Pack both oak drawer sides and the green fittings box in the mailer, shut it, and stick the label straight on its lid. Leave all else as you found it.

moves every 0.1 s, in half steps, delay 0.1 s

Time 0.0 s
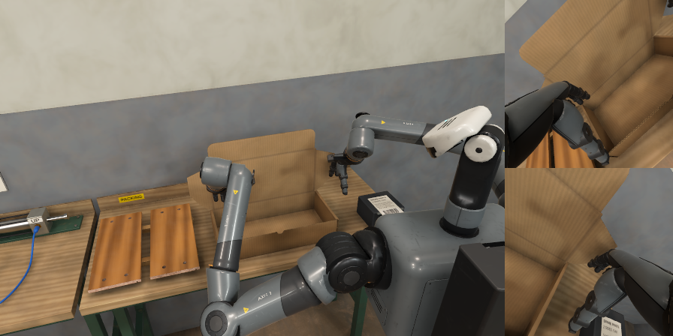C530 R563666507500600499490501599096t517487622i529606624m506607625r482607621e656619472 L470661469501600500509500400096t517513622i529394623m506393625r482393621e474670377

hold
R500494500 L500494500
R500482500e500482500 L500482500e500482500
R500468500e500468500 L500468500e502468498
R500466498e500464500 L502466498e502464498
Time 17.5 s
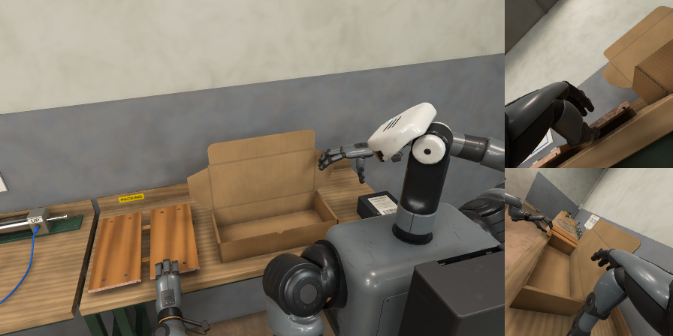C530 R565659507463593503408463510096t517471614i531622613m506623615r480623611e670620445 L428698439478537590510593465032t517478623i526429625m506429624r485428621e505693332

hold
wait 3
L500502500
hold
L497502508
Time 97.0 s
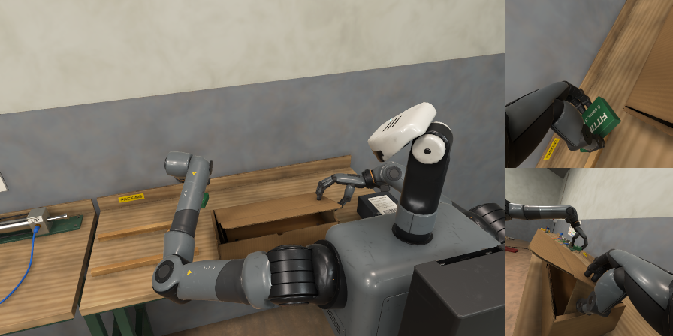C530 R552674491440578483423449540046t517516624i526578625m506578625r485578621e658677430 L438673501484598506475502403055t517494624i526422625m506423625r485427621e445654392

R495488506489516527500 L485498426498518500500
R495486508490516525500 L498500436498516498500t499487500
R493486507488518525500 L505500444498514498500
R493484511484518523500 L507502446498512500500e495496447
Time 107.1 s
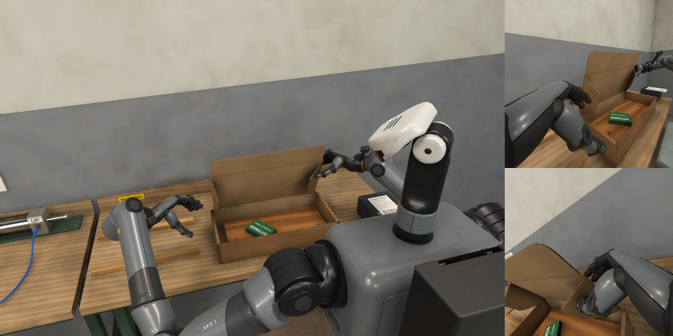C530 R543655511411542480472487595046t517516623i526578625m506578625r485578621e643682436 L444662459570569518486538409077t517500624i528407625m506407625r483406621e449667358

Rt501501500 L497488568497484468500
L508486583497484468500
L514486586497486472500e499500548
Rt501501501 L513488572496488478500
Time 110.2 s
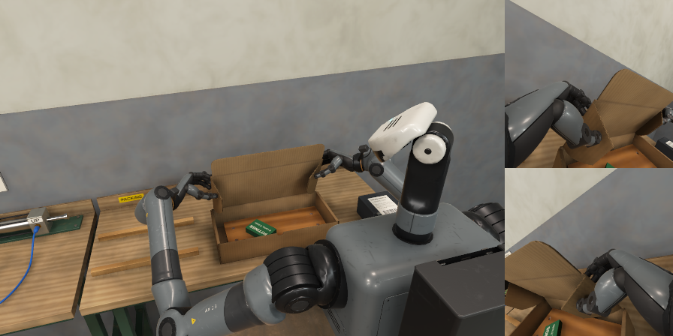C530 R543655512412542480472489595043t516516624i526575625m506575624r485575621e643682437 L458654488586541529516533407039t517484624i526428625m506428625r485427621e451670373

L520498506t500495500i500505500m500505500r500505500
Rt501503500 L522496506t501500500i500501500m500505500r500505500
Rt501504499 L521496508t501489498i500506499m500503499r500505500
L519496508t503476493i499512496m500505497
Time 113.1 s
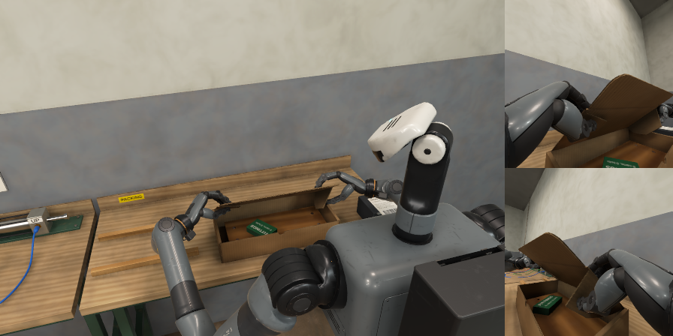C530 R549669494415551489454436562042t517518624i526576625m506576625r485576621e655685419 L469664477582539542502571430002t517464622i524446623m506445623r487444621e466687366

R522498502t500483500i501515500m500514500r499513500
R540494506t501477499i502518500m500519500r499516500
R556486507502500500500t500481499i501514501m500517500r499514500
R556470505506498499500t500491499i501509500r499511500
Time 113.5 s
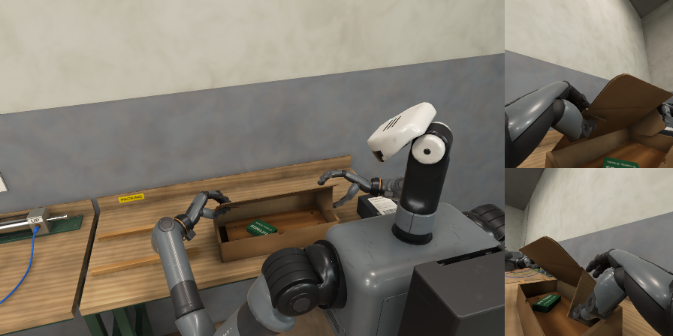C530 R555668495415551489454436562079t517498624i528593625m506593625r483592621e657685418 L469664477582539542502571430002t517464622i524446623m506445623r487444621e466687366

R546448500513496495500t500499500 Lt502475489i499514494m500510494
R533424495521494492500m500501500
R519406490527492491500
R506406484527494489500
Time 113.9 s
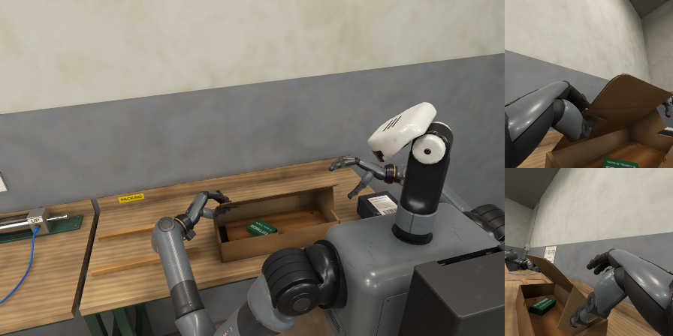C530 R564655494418556493449431552090t517493623i528599625m506600625r483600621e662681418 L469664477582539542502571430002t516464622i524446623m506445623r487444621e466687366

R490414481525498486500
R462436474519504486500
R435460470513512485500
R413476463510518485500e483480547
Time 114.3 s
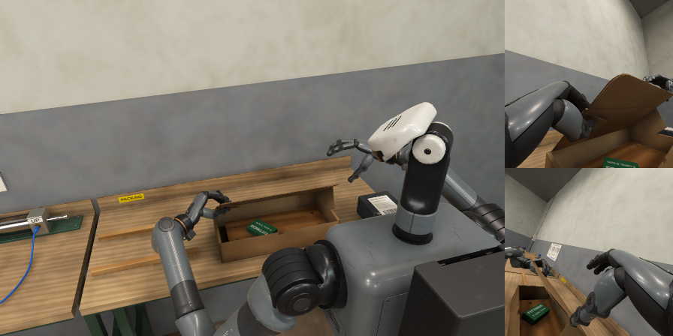C530 R559639490424565504441430541090t517494623i528600625m506600625r483600621e665673427 L469664477582539542502571430002t516464622i524446623m506445623r487444621e466687366

R402484458509522487500e446506557
R396486458507524487500e413520566
R397486460507524487500e393518572 Lt502476490m500511493
R397486462507524487500
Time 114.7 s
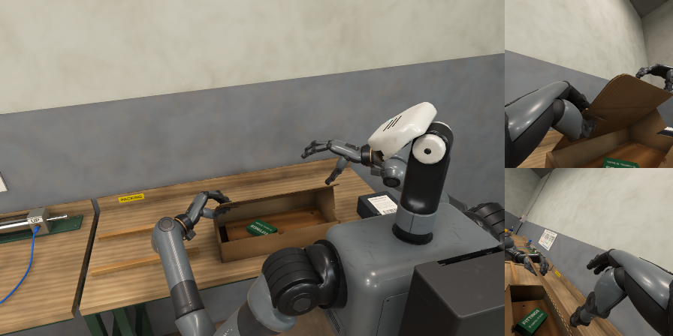C530 R537635482435573519440434546090t517494623i528600625m506600625r483600621e655672439 L469664477582539542502571430002t516464622i524446623m506445623r487444621e466686366

R397488462507522487500
R399490468505520486500
R398494476505518488500
R395496484503516490500
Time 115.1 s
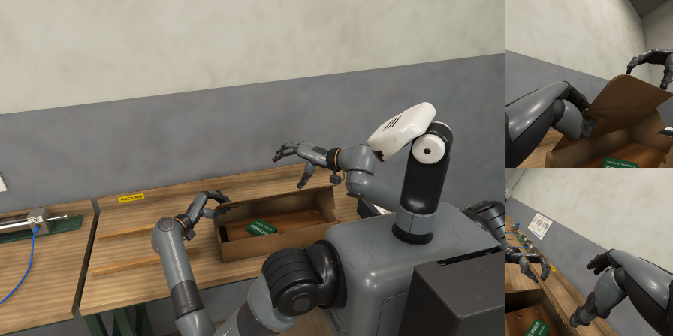C530 R518633475446578531441438552090t517494623i528600625m506600625r483600621e628670454 L469664477582539542502571430002t516464622i524446623m506445622r487444621e466687366

R393500490503512492500
R394502494503510494500
R396502496501510494500e410442513
R402504495501508494500e430416521 Li499513494m500511493
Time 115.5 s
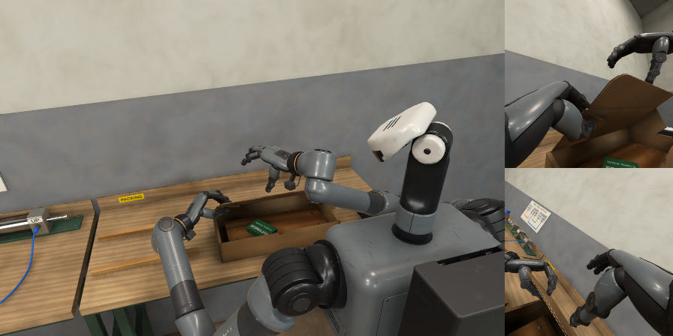C530 R492634471456581539443441557090t517494623i528600625m506600625r483600621e602661459 L469664477582539542502571430002t516464622i524446623m506445622r487444621e466687366

R414508496500508496500e446408521
R440512492500506498500e463428512
R467518485e481456506
R492524479500500502500e499476506
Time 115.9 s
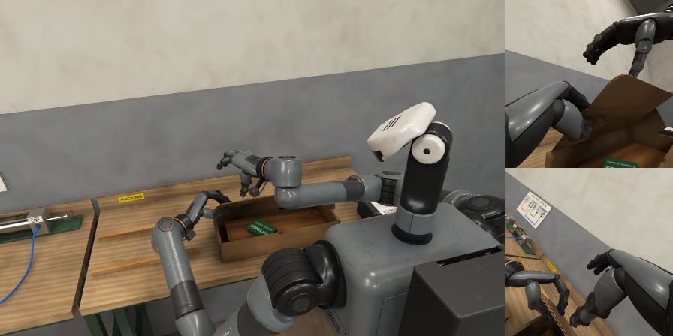C530 R475636469461582542444443560090t517494623i528600625m506600625r483600621e589644463 L469664477582539542502571430002t516464622i524446623m506445622r487444621e466687366

R506530476503500506500e512498505
R510540475509500511500e518520502
R513546473515500513500t501497500 Li499511495m500511493r500504498
R513550473517500516500
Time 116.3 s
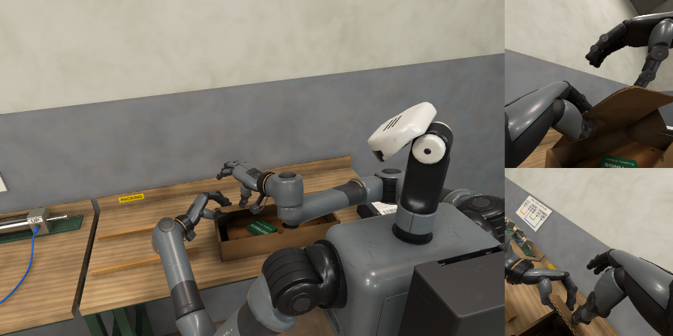C530 R476641465458579545447438558087t516497624i528600625m506600625r483600621e590643464 L469665477582539541501571429002t515465622i524448623m506446621r487444621e466687366

R512552475518500518500t502493499 Lt506472488i500506497r500503499
R512550481518500518500t502490498e519544490 Lt508470487i500504498
R509548489520500518500t502487497e517540490 Lt509469487i500503499
R506544497520500518500t503485496 Lt510469487
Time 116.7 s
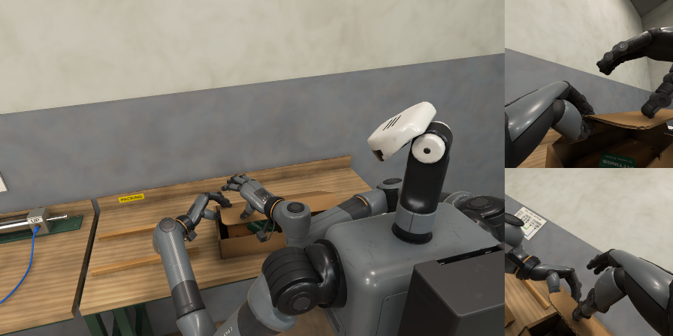C530 R478651460448564557457423547082t516502625i528600625m506600625r483600621e594650462 L469665477582539541501571429002t512468623i524451621m506448620r487445620e467687366

R506542503518500518500t503484496 Lr500503499
R505538511518500518500t503485496
R505534515518500518500t501487496
R504530518519500516500t500490497 Lt510470487
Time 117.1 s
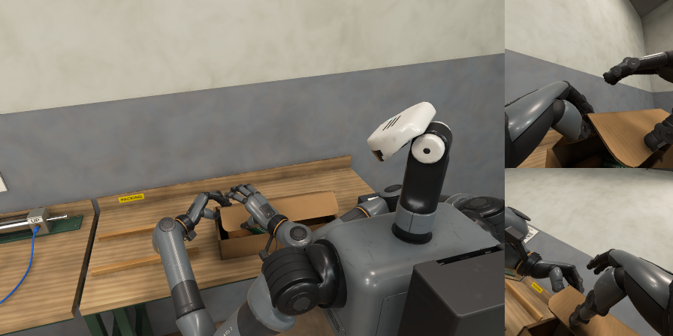C530 R479657461440547565469412535092t519492623i528600625m506600625r483600621e597655461 L469664477582539542502571430002t513467623i524450622m506448620r487446620e466687366

R504524522519500514500
R504518524517500514500t498496499 Lt510470487i500505498m500509495
R502516524513500511500t498499499
R502512520509502509500t497500500
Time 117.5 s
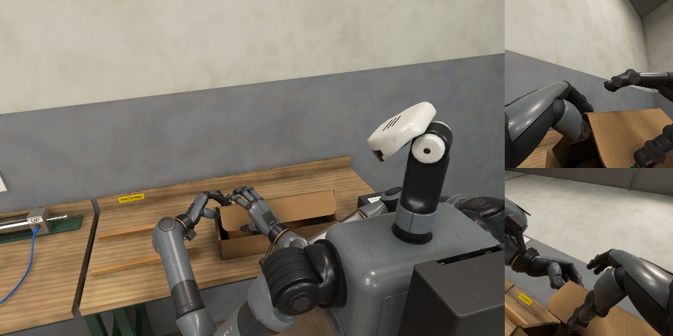C530 R479660464435532569479405524096t519487622i528600625m506600625r483600621e598657460 L469664477582539542502571430002t513467623i524449622m506447620r487446620e466687366

R503508514507502507500t497502500
R501504510t497503500
Rt497503500
Rt497504501 Lt511471487
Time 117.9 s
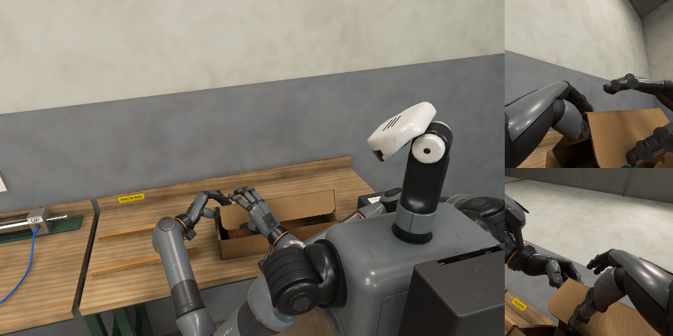C530 R479661466434527570483404520095t518489622i528600625m506600625r483600621e597658460 L469664478582539542502572430002t514466623i524449622m506447620r487446620e466687366

hold
Rt497503500
Rt497504499
Rt497502499
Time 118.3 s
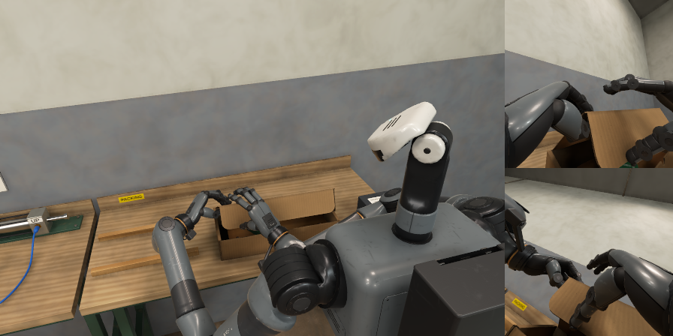C530 R479661466434527570483404521093t517491622i528600625m506600625r483600621e597658460 L469664478582539542502572430002t514466623i524448623m506447620r487446620e466687366

R503502510t497499498 L503506494498500502500
R503504514t497497498 L503508492500502504500
R502508520502504498500e498494502 L503512490503504506500
R501512526 L503516490505504507500t511469486i499509497m500512494r500503498
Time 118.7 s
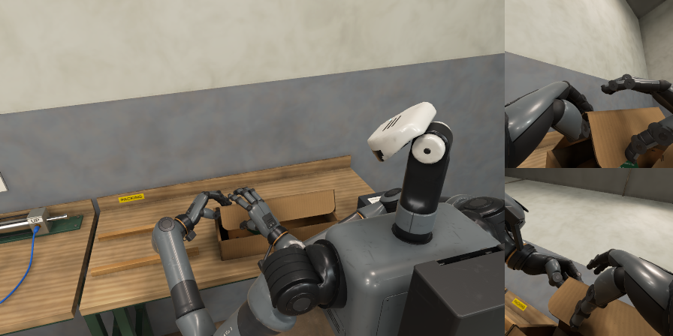C530 R479662467434527570483404521094t517490620i528600625m506600625r483600621e597658460 L469664477582540542500573431002t515466623i524448623m506447621r487446620e466687366

R501514526502506498500t495499500 L503520488505504509500
R504514524 L503522486505504511500
R504516520t494503501 L503524486505506511500t511470487r500502499
R505516515t493506501 L503526488505506513500
